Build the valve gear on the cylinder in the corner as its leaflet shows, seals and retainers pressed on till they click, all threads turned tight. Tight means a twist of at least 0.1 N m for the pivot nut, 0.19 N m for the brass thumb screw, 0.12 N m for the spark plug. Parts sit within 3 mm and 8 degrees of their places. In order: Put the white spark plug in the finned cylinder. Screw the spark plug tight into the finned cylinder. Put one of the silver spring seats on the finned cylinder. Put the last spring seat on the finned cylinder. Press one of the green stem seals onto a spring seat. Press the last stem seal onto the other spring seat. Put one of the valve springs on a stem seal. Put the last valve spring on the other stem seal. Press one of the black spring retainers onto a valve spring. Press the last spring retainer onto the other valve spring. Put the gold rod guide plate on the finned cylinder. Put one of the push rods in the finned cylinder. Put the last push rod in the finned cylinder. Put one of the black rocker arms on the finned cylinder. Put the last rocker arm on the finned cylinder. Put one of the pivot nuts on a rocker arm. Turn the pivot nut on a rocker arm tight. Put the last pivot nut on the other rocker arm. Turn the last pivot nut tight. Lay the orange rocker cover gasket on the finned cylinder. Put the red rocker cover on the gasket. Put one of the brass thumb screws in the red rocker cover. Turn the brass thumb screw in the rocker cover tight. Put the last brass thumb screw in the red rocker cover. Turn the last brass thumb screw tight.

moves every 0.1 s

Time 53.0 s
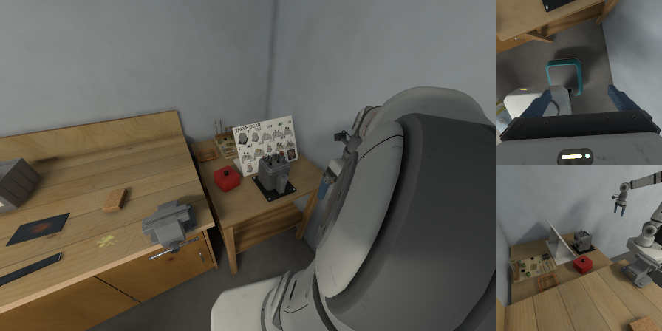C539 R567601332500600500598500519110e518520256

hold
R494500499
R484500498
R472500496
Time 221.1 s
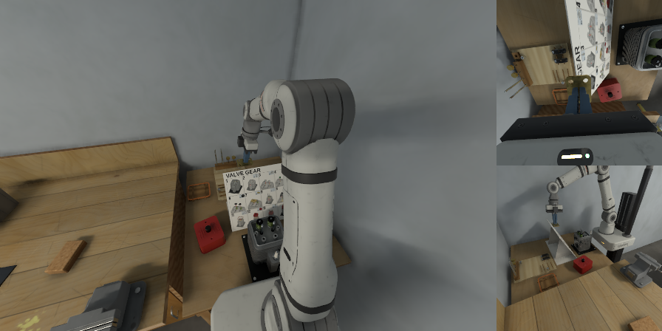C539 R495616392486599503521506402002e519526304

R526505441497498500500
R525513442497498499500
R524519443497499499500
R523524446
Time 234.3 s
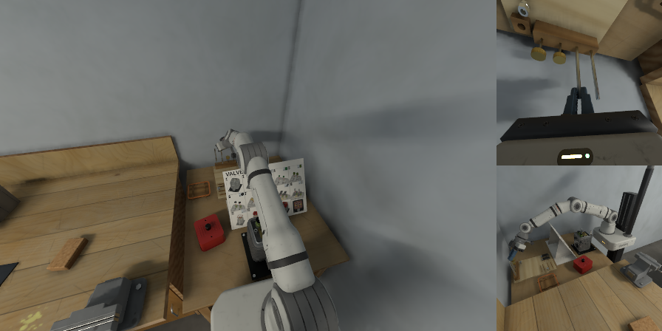C539 R452656477458572555421500439006e501586359

R500479500
R501465497500499501500
R504458493499498502500
R509452481497496502500
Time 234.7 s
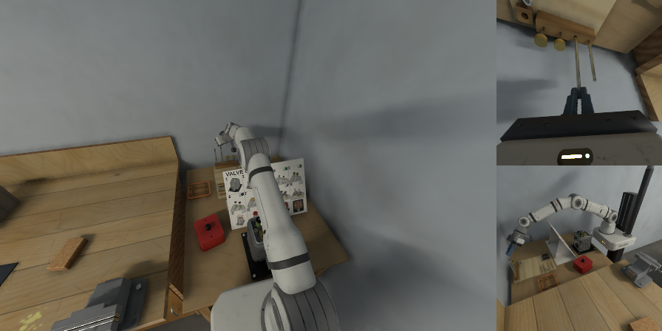C539 R453644476456572554421499438006e502579357

R514449469495494503500
R518449461494492503500
R521453458494490502500
R522457456495488500500
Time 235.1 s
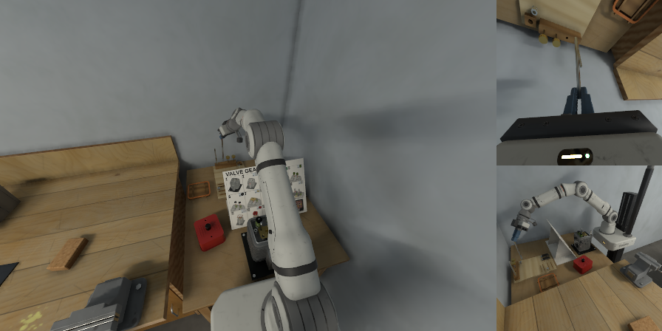C539 R460623461448573544429491431006e509559346

R523458455497487499500
R523459453498486499500
R524461452499484499500
R525464451500483499500
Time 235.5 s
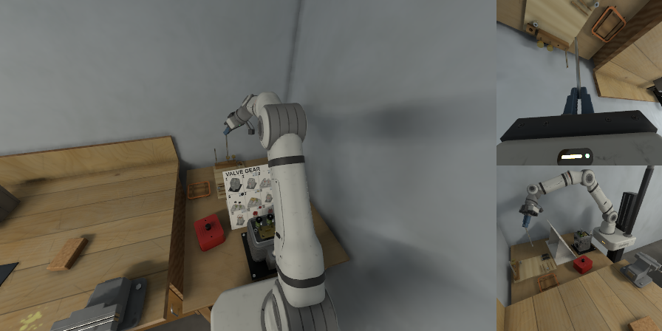C539 R469606442442575531444491418006e516543333

R526466450501483498500
R527468448502483497500
R527469447503482498500
R528472447503481498500
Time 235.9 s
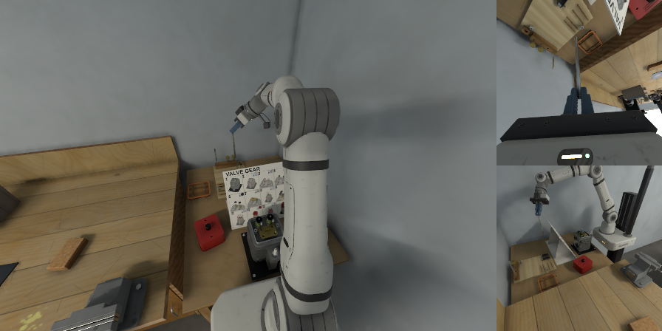C539 R480592420438576520465495406006e523532317

R528474447503481498500
R528477446504482498500
R529479444504482499500
R529481443503483499500
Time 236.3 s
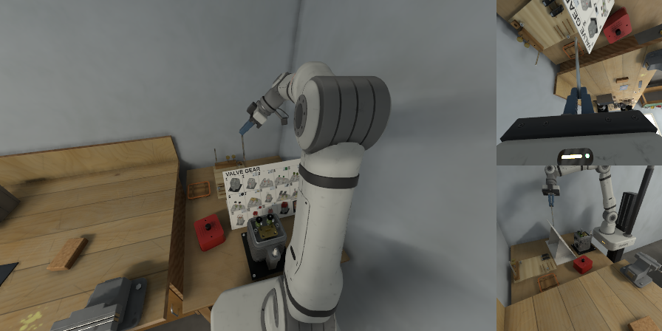C539 R492582397436576508490502401006e526524300

R529484443502483499500
R528488442502484500500
R529491441501485500500
R529496441500486501500
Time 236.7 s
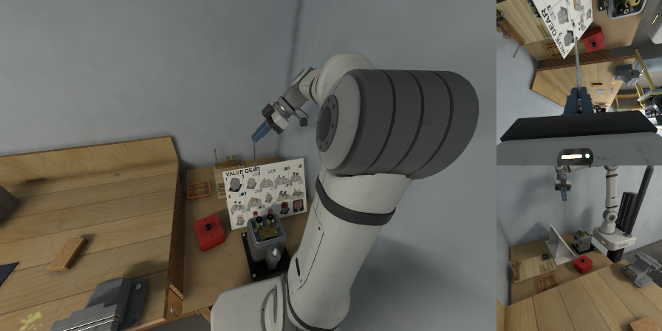C539 R503577373435576496512506401006e527520283

R528501441499487501500
R528510442499489501500
R527518443498490501500
R524529447496492502500
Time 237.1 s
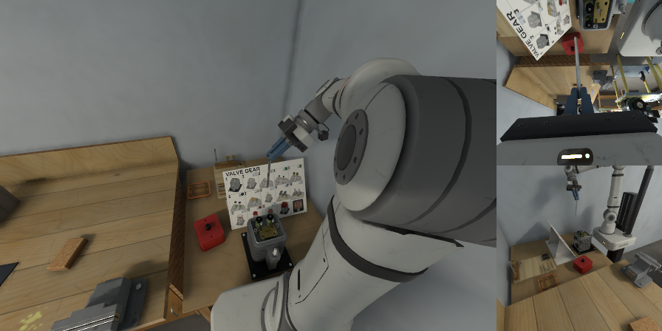C539 R515580348435575486527505404006e525519270

R520540454495494502500
R515551465496496501500
R511556475497498500500
R507552486
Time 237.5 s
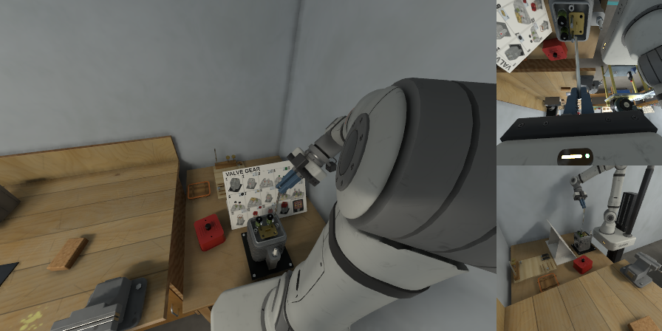C539 R520597334434572479533502405006e525519269

R504544493499499499500
R501533497
R500523499
R500512500
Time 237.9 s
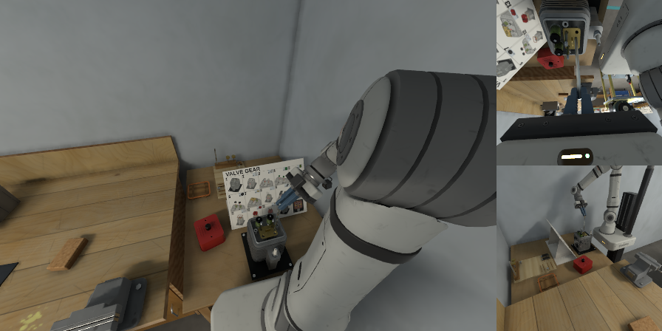C539 R522615331434572477534500406006e528519275

hold
hold
hold
R501501499
R502504498
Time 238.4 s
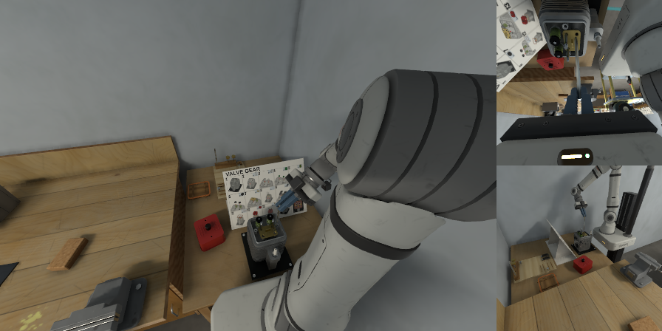C539 R522616331435572477534500406006e529519276

R502507498
R501509499
R500508499
R500507500
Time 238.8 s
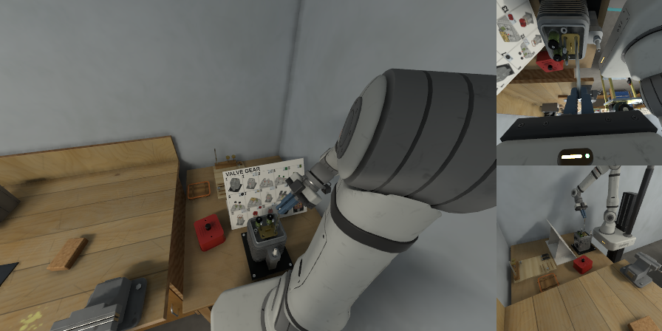C539 R522619330434572477534500406006e530520277

R500504500
hold
hold
R500503500
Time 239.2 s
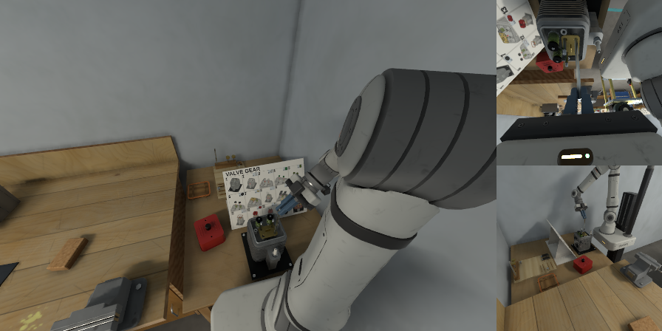C539 R522620330435572477534500406006e530520278

R500508500
R500513500
R500517500
R500523499500500499500
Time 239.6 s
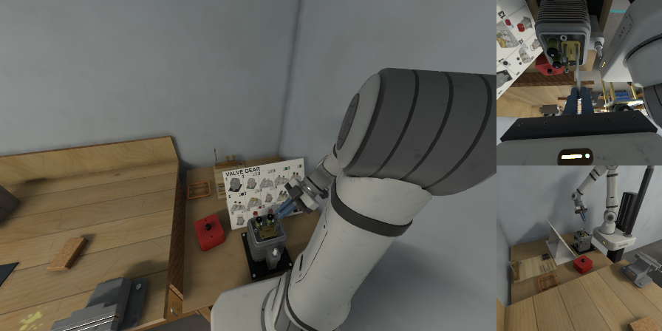C539 R522627330434572477534500406006e532520282

R500529499
R500532499
R500533499
R500532499
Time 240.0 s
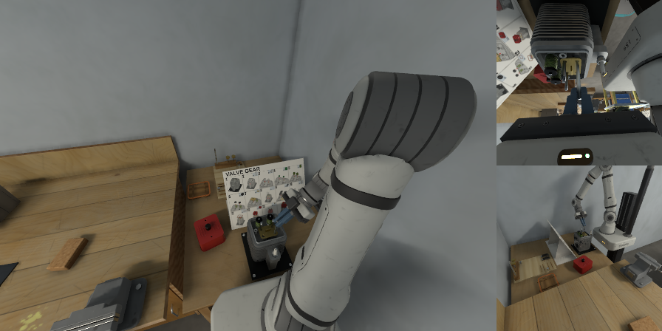C539 R522640330435572477533501406006e537523292

R500530499
R500526499
R500521498
R500515498
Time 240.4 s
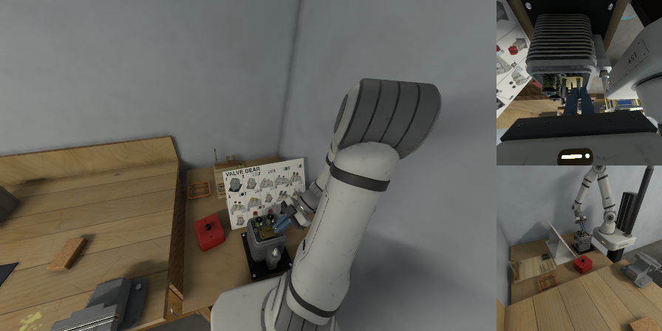C539 R522651330434572478533501406006e541526302

R500510498
R500505498
hold
hold
R500502497499500499510
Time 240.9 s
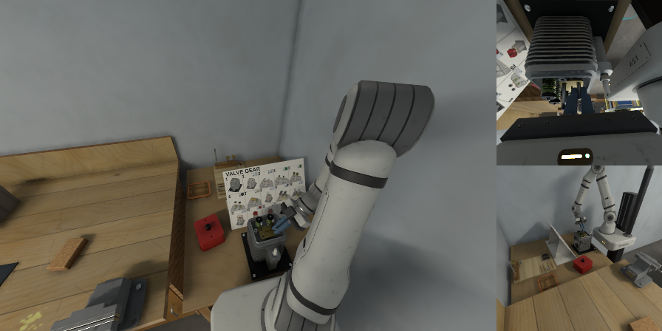C539 R522652331434572478533501406006e543528304

hold
hold
R500500500500499500500
hold
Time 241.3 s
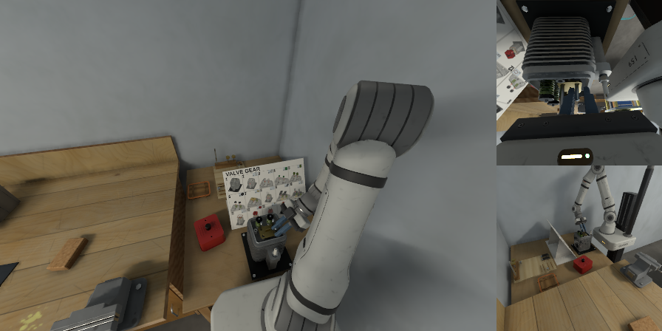C539 R522653330435572477533500406016e543528305

hold
R500490500
R500480501501500500500
R497470506504497500500
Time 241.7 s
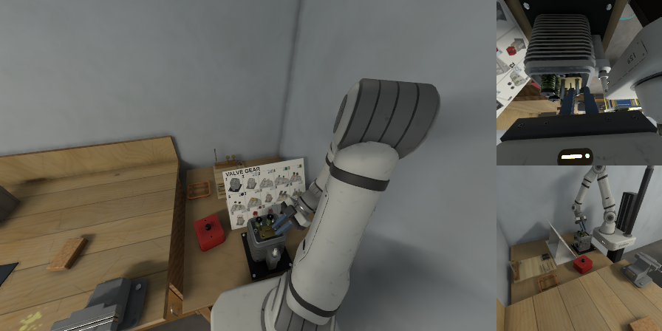C539 R522650330435572477534500406016e541526301

R494465513509492500500
R487464527519482500500
R480467540529473500508
R475471547533467500500
